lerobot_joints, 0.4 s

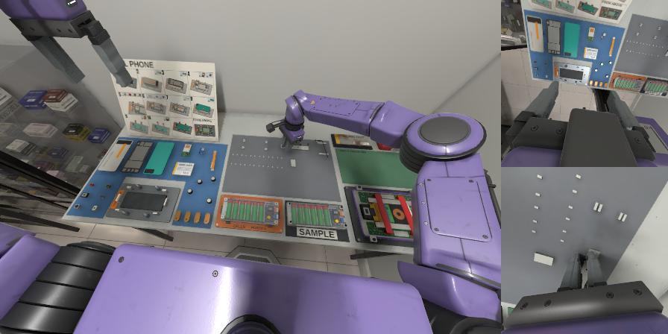R joints 103 16 57 71 90 80 -98, 587 -88 824, 0 0 -100, 85 53 0, 15. L joints 170 55 41 94 6 -143 84, 406 346 1198, 0 0 -100, 0 -100 0, 94. Torso joints 681. Base. Head 7 58. Camera 119 9 1382, 53 7 -85, 12 -99 0
{"right_j1.pos": 103.4, "right_j2.pos": 15.6, "right_j3.pos": 57.3, "right_j4.pos": 70.9, "right_j5.pos": 90.3, "right_j6.pos": 80.3, "right_j7.pos": -97.9, "right_grip.pos": 16, "left_j1.pos": 169.7, "left_j2.pos": 54.6, "left_j3.pos": 41.1, "left_j4.pos": 94.4, "left_j5.pos": 5.8, "left_j6.pos": -142.9, "left_j7.pos": 84.3, "left_grip.pos": 100, "t1.pos": 680.7, "forward.pos": 0.0, "left.pos": 0.0, "turn_left.pos": 0.0, "pan.pos": 7.1, "tilt.pos": 57.9}

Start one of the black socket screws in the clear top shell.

{"right_j1.pos": 103.2, "right_j2.pos": 15.5, "right_j3.pos": 57.2, "right_j4.pos": 70.8, "right_j5.pos": 90.3, "right_j6.pos": 80.1, "right_j7.pos": -97.8, "right_grip.pos": 16, "left_j1.pos": 169.7, "left_j2.pos": 54.6, "left_j3.pos": 41.1, "left_j4.pos": 94.4, "left_j5.pos": 5.8, "left_j6.pos": -142.9, "left_j7.pos": 84.3, "left_grip.pos": 100, "t1.pos": 680.7, "forward.pos": 0.0, "left.pos": 0.0, "turn_left.pos": 0.0, "pan.pos": 7.1, "tilt.pos": 57.9}
